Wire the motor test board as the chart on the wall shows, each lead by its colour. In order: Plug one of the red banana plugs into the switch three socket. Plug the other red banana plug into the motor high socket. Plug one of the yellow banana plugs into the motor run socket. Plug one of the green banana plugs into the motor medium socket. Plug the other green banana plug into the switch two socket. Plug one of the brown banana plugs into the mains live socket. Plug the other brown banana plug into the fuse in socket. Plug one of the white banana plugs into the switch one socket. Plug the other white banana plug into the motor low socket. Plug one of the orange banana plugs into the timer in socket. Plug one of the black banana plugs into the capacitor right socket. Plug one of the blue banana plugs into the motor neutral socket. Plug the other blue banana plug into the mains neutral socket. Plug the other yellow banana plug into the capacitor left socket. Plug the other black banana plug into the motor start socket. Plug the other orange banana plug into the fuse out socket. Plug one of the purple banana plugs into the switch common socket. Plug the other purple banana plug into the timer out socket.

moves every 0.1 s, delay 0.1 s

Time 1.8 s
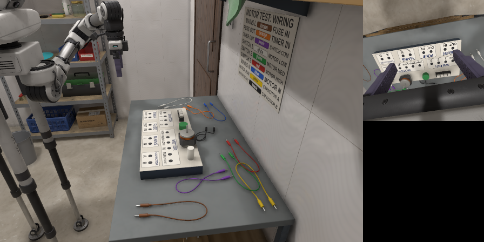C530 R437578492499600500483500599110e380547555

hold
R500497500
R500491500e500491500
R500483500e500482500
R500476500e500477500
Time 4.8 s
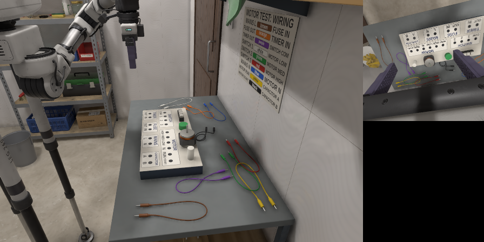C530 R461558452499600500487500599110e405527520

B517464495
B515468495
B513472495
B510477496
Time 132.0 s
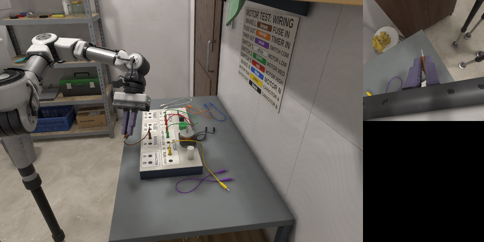C530 R457602407486577438402500522009e380547472

B473512500
B460517500
B451522499
B447524499
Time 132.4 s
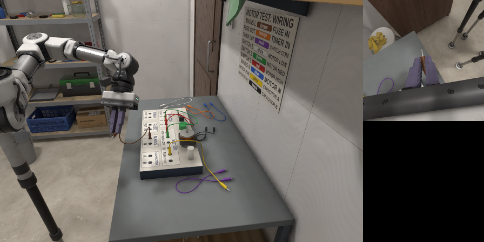C530 R444602411486577438402500522009e370547475

B447524499
B451522500
B458518500
B470513500
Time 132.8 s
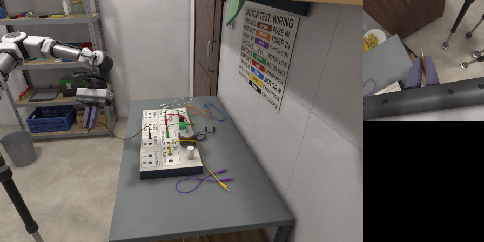C530 R421602419486577438402500522009e347547482

B484507500
hold
hold
hold
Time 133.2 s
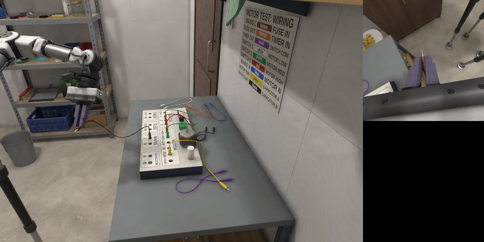C530 R414602420486577438402500522009e337547485

hold
hold
hold
hold
hold
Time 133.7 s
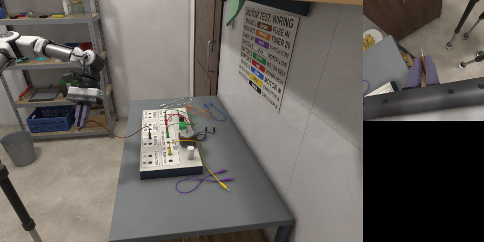C530 R415602420486577438402500522009e338547485

hold
R500497500
R500495500500501499500
R501497502499503496500
R502501504498506492500
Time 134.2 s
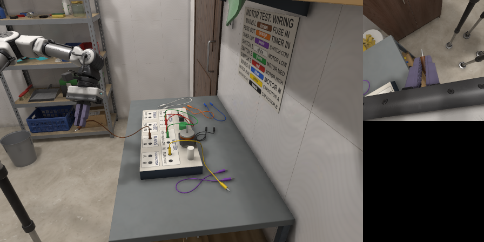C530 R415601420486577438403500523009e338547485

R504509508498510487500
R506518511498513482500
R507528513498516477500e488539504
R508533514498519474500e488543502
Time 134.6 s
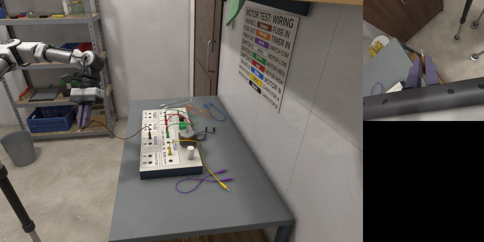C530 R416605423492577437408519535009e335556487

R510530517499520473500
R513523522500519473500
R516514526501519473500
R518507529502519473500e498531496
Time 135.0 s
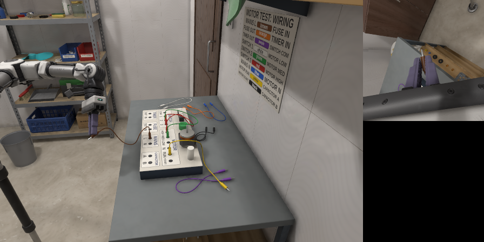C530 R421617431504576435436552557009e330575487

R521501533503519472500e502523497
R523498535504519472500
R524496535505518472500
R524495535506518473500
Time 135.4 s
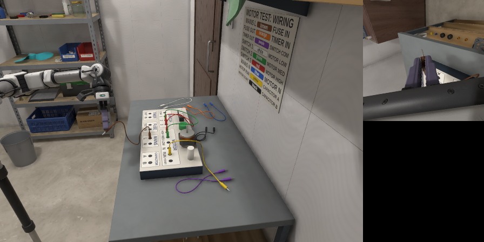C530 R430618444516574434479568571009e331587486

R524498535507518473500e513516498
R524500535508518472500e513514498
R525501536509517472500
R525502536510516473500
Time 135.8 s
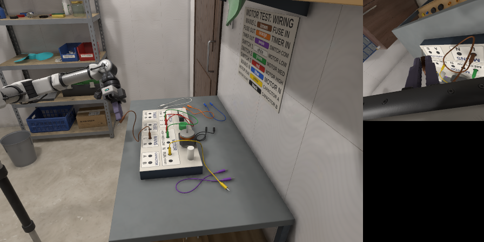C530 R440617459528570435526560576009e336595485

R526503536511516473500
R526503536512516473500e520509498
R525506534512515474500e519506499
R523509532512513477500
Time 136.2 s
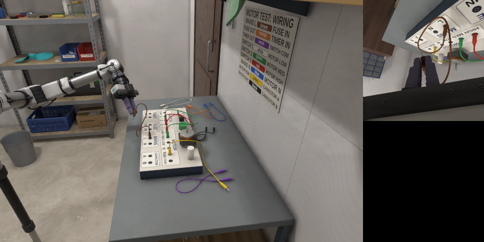C530 R451619474540566436563531571009e345601484

R521517528510510482500
R518524524507507487500
R513530517504503492500
R509532511502501496500e509509495
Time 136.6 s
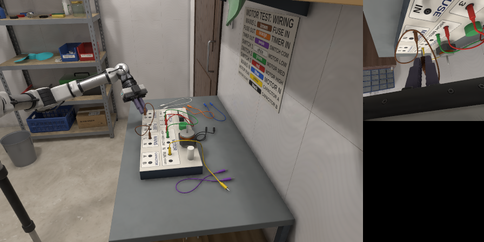C530 R460626487547562437579502562009e353604482

R505528506
R503521504
R501514502
R501507501
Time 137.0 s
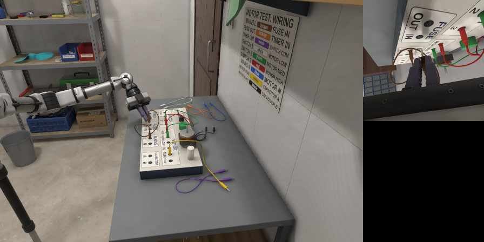C530 R462637490549561438579498561009e357608480

hold
R500500500
hold
hold
R499503500
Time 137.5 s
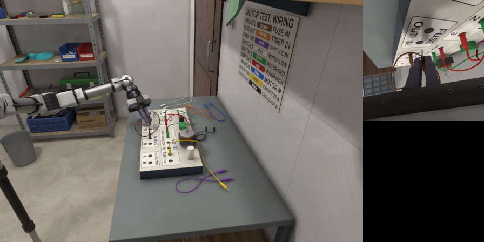C530 R463639490549561438579498561009e357608480

R499506501500500501500
R499507501
R499507500
R499507500
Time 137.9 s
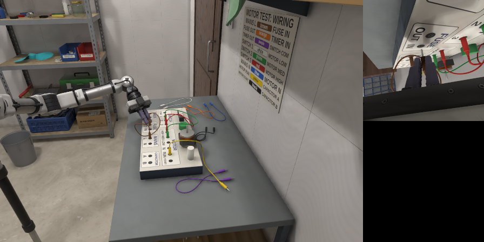C530 R462641490548562438579499561009e357609480

R500506501
R500505500
R500504500
R500503500
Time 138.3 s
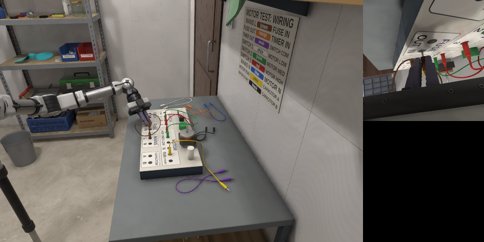C530 R462644490549562438579499561009e357610479

hold
hold
R500507500
R500511500501500501500
R500514500
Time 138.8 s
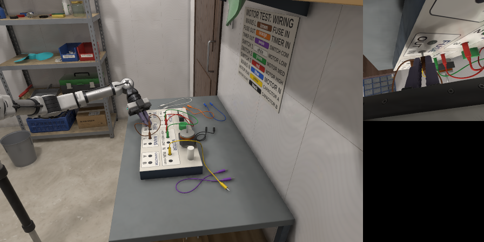C530 R462644491549561438579499561009e357610479

R500515500e500501500
R500514500
R500510500
hold
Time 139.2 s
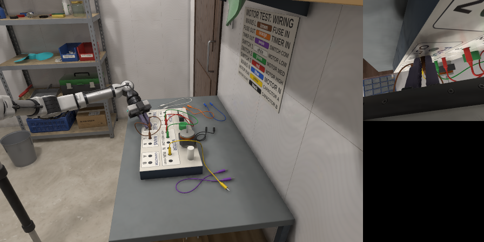C530 R462647490549561438579498561009e358611479

hold
R500506500
R500502500
R500500500
R500499500
hold
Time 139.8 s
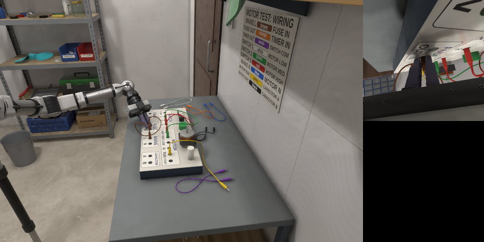C530 R462647490548562438579499561009e357611479

hold
hold
R500499500500500500511
hold
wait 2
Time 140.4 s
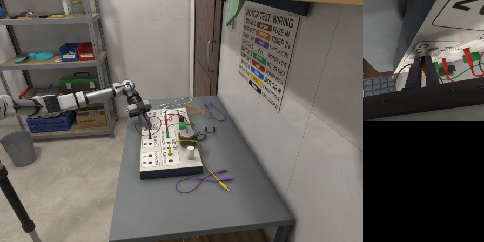C530 R462647490548563439579499561009e357610479

R499500501
R497497503
R495493506
R490487512
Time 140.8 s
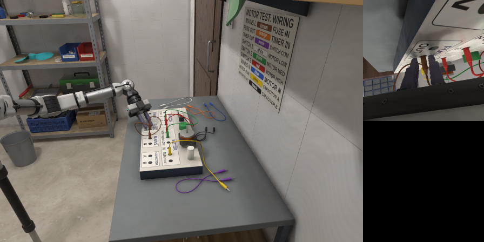C530 R462646491548563438579499561020e357610479

R486482518
R481477523
R479472526
R480468525e494478509
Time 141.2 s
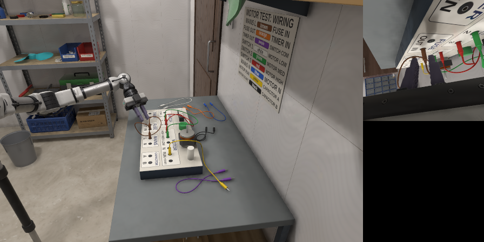C530 R456639498548563439579499561020e355606481

R483466522e496476509
R487467516e498480507
R492469510e499483505
R496476504
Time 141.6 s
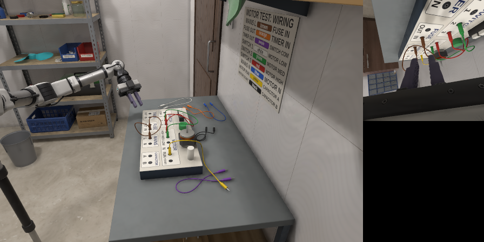C530 R449625508548563439579499561020e353597485

R499483501
R500492500
R500497500
hold
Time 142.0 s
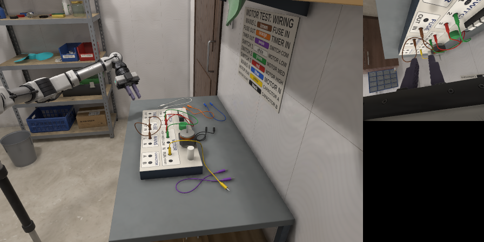C530 R448617509548563439579499561020e353594486

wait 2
B501502500
B503505500
B504509500
B505512500
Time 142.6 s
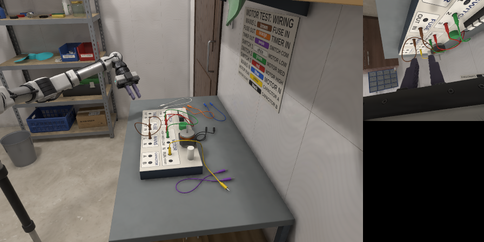C530 R448617510548563439579499561020e353594487

B506516500
B508520500
B510524500
B511526500
